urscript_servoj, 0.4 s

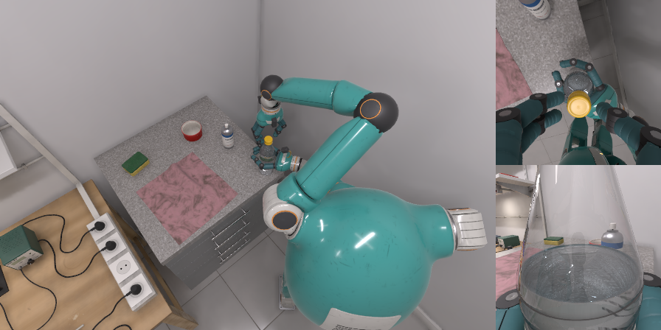R joints 35 -11 -44 90 49 -32 53, 351 331 967, 20 98 -4, 98 -20 2, 12, tips 0 -14 143, 12 17 144, -12 15 144. L joints 164 -4 141 125 53 67 -126, 345 286 1101, 4 1 -100, 43 -90 1, 37, tips 0 29 146, 12 -24 146, -12 -26 146. Torso joints 472. Camera -299 286 1925, 53 6 -85, 10 -99 -1
servoj([0.6176, -0.1956, -0.7719, 1.5696, 0.8540, -0.5531, 0.9336]) # right
rq_move(230) # right
set_thumb([0.000, -0.014, 0.143]) # right
set_index([0.012, 0.017, 0.144]) # right
set_middle([-0.012, 0.015, 0.144]) # right
servoj([2.8699, -0.0765, 2.4561, 2.1803, 0.9253, 1.1722, -2.1962]) # left
rq_move(180) # left
set_thumb([0.000, 0.029, 0.146]) # left
set_index([0.012, -0.024, 0.146]) # left
set_middle([-0.012, -0.026, 0.146]) # left
set_torso([0.472])

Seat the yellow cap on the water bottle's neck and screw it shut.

rq_move(52) # right
set_thumb([0.000, -0.059, 0.145]) # right
set_index([0.012, 0.064, 0.146]) # right
set_middle([-0.012, 0.061, 0.146]) # right
servoj([2.8485, -0.1459, 2.2961, 2.1548, 0.9840, 1.2868, -2.2758]) # left
rq_move(130) # left
set_thumb([0.000, 0.040, 0.146]) # left
set_index([0.012, -0.038, 0.146]) # left
set_middle([-0.012, -0.039, 0.146]) # left
